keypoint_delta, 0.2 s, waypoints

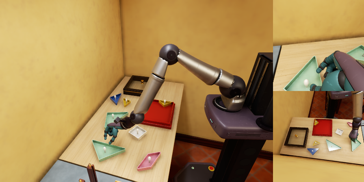R -175 754 704, -40 84 -36, -67 0 74, 17, tips 15 24 124, 15 69 125, 6 43 74, -10 40 66, -22 39 60. Base. Camera 834, -1 52 85, 100 2 0

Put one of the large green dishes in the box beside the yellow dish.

R500500502497500502503500495t500498500i500500500m499501500r500500500l500500500 B504508500
